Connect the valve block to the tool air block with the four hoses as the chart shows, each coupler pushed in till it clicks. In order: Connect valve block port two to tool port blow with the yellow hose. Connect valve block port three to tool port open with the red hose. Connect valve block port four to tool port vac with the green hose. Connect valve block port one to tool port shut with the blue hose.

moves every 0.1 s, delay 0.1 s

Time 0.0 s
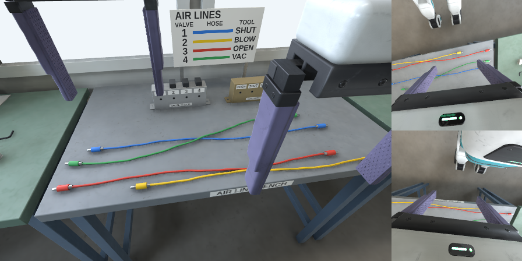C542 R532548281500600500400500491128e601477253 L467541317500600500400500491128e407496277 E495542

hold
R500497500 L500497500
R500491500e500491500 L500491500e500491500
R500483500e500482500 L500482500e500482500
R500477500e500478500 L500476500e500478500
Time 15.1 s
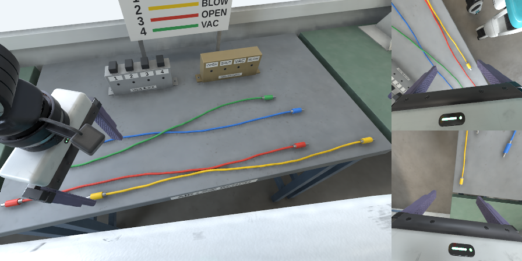C557 R627589315524597505482500598128e635525241 L452595289503599512474512404128e397480259 E493557

L531499526514529486500e476525501
L532496525517531486500e475527499
L532492524521532487500e474530497
L531488522524532487500e474532494
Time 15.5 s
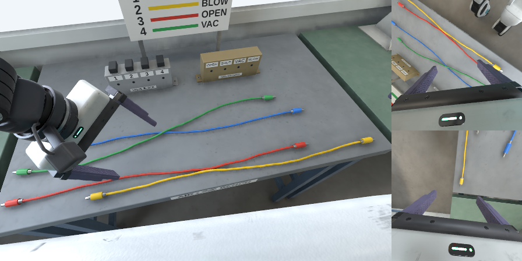C557 R627589315524597505482500598128e635525241 L466594300532591526440540431128e387491260 E493557

L528484520527532488500e474533491
L524480517531532490500e474535487
L520478513535531492500e475536484
L515476509538529494500e477536481
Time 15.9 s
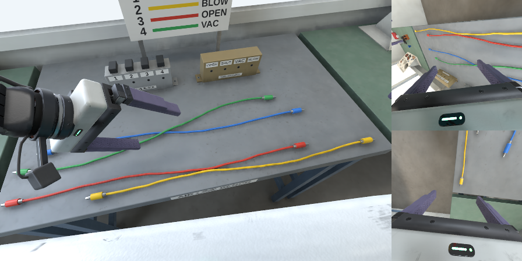C557 R627589315524597505482500598128e635525241 L478586309562569538429569489128e376505257 E493557

L510475504541528497500
L507475498544526499500
L506477491545526501500
L507478483546526503500
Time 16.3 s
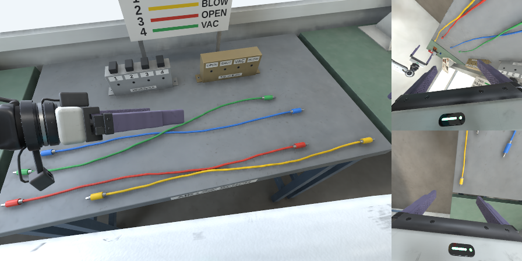C557 R627590315524597505482500598128e635525241 L483576309581540542442556560128e367519248 E493557

L510480475546526505500
L513483468546527506500
L516487461545530507500e500507500
L518493455543533508500e502504508
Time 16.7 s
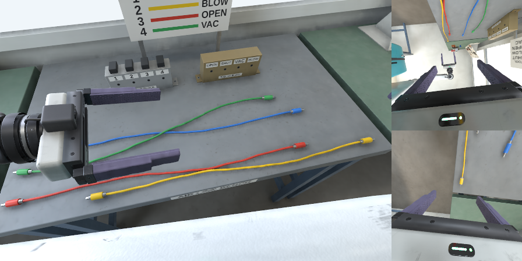C557 R627590315524597505482500598128e635525241 L487568297594522526475494597128e364527242 E493557

L516501451541535508500e506502516
R500500500 L512508450539537509500e506498520
L506516453537538510500e510496526
L499523458536538511500e510496526
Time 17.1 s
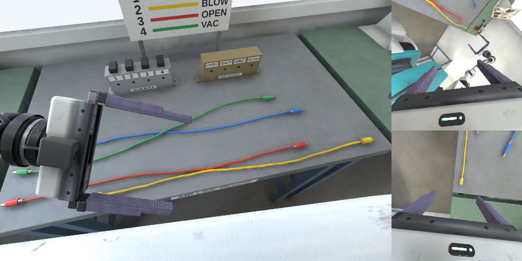C557 R627589315524597505482500598128e635525241 L493569276595529488528438573128e366528247 E493557

L492528466534537512500e511496526
L485531476533536512500e515495527
L479533487532535512500e515495525
L473533496531535513500e515496523
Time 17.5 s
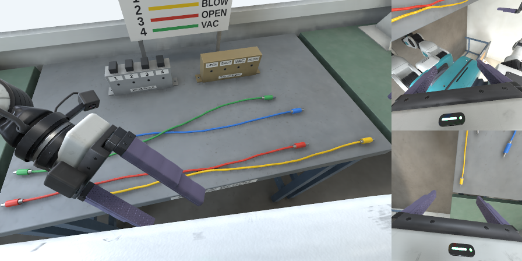C557 R627589315524597505482500598128e635525241 L488582262572558462564424507128e371526259 E493557

R500500500 L467531504530534515500e512497519
L462527512529534516500e512497517
L458522518525532516500e512496514
L457516520521529517500e509496511
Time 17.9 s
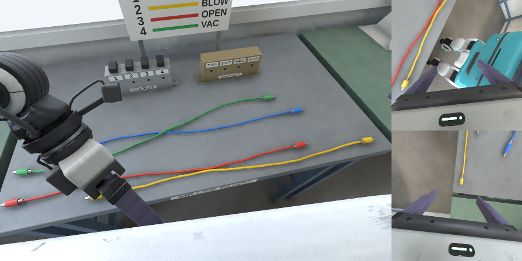C557 R627589315524597505482500598128e635525241 L473594265536587466564450442128e377524267 E493557

L458509519517525516500e507497507
L460504517513522516500e505498506
L462501515510519515500e504498504
L466498513507517514500e504497504
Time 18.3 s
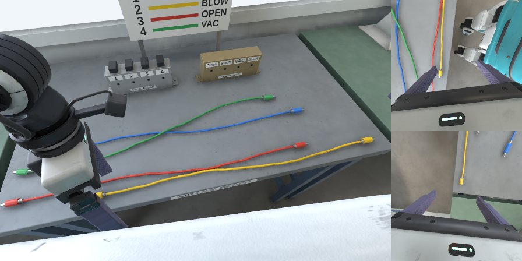C557 R627589315524597505482500598128e635525241 L453598275501599483542484411128e379523270 E493557

L470496512505514512500e502497502
L474495510504511511500e500498501
L478495507504509510500e500498501
L482495506503508508500e501499501
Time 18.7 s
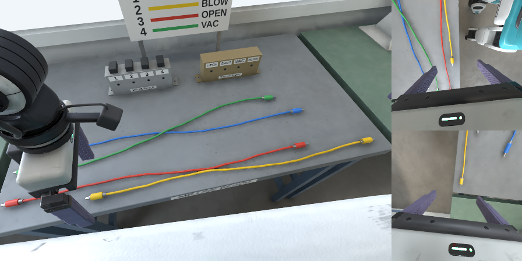C557 R627590315524597505482500598128e635525241 L443596279485598491528495404128e380523271 E493557

L487496505501506506500e500500501
L491497503501503504500
hold
L499500500500500501500
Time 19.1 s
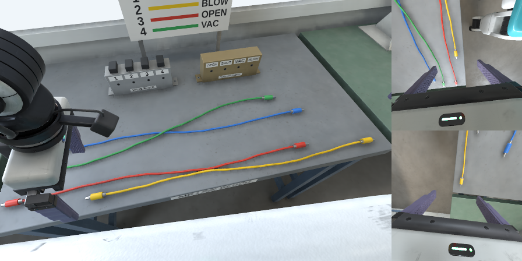C557 R627590315524597505482500598128e635525241 L438594281477597495521500402128e380522271 E493557

hold
hold
R499512503500500500460 L500508500500500500460
R499524506500500500460 L500518500500500500460
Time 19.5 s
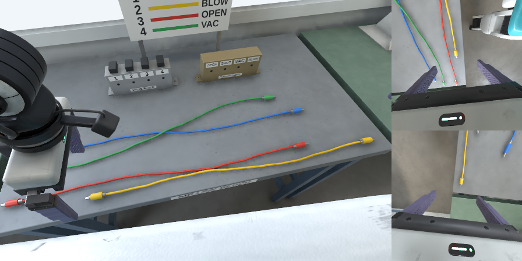C557 R627590315524597505482500598128e635525241 L437595281476597495521500402128e380522271 E493557

R499536509500500500460 L500527500500500500460
R498540510 L500530500
R498533508500501500460 L500525500500501500460
R498522505500500499460 L500516500500501500460
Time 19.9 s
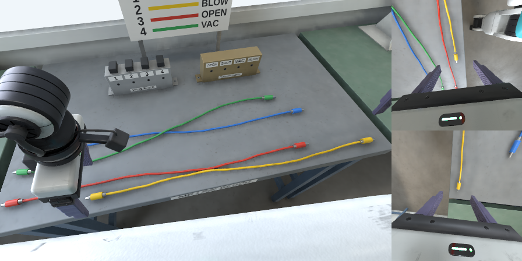C557 R626605318524597504482500598077e635530245 L437606281476597494521500402092e380528272 E493557

R499511502500500499469 L500508500501500500460
R500503501 L500502500501500500473
L500500500
hold
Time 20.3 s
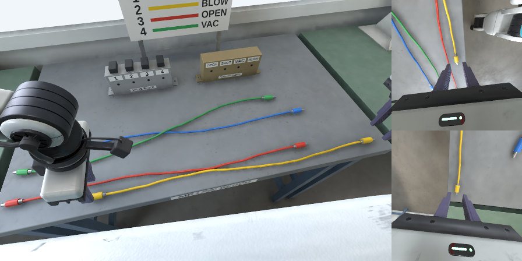C557 R626610320525597504483501599036e635533248 L437609281475597495520500402036e381531273 E493557

R500501500 L500502500
R498509499501499501500 L500509500
R497519499 L500519501500499499500
R497528500500498500500 L500528501
R498533500500498500500 L499533500
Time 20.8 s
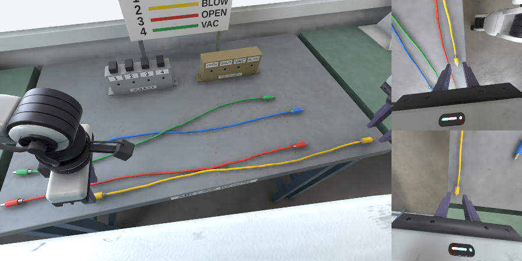C557 R625614319524597505482500598036e635533247 L437614281476597495521500402036e381533273 E493557

R499524500 L500524500
R500512500 L500512500500500500500
R500504500 L500504500
hold
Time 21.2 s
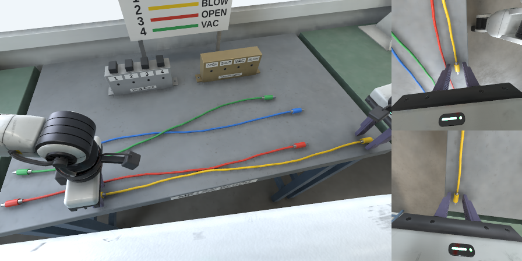C557 R625624319524597505480500598036e635536249 L437624281476597495521500402036e382539274 E493557

L500500500
R500500500500500500464 L500500500500500500464
hold
hold
hold
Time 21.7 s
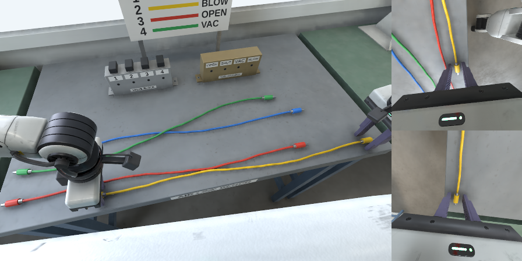C557 R625624319524597505480500598028e635536249 L437624281476597495521500402020e382539274 E493557

hold
hold
R500499500 L500499500
R498492503500498500500 L500491504500502500500e500492501
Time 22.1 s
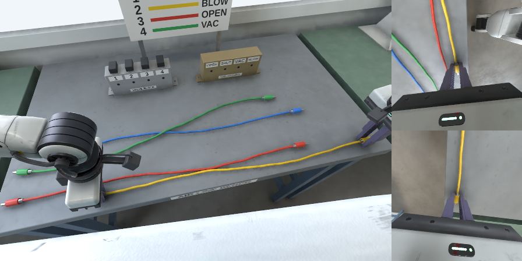C557 R624624319524597505480500598014e635536249 L437624281476597494521500402014e382539274 E493557

R496483508500495500500 L499483509500504500500e498486500
R494477513500493500500 L499478514500507500500e498484500
R492474517500491500500 L498475518500509500500
R491477518500491500500 L498476520500509500500
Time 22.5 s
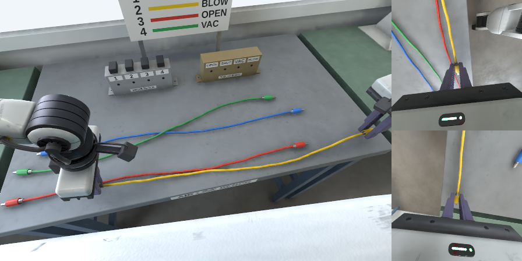C557 R622616324523597507472500596014e635537250 L437617286476597497513500401014e382534274 E493557

R492481516500493500500 L498481518500507500500
R495489510500496500500 L499489510500504500500
R498496503
hold
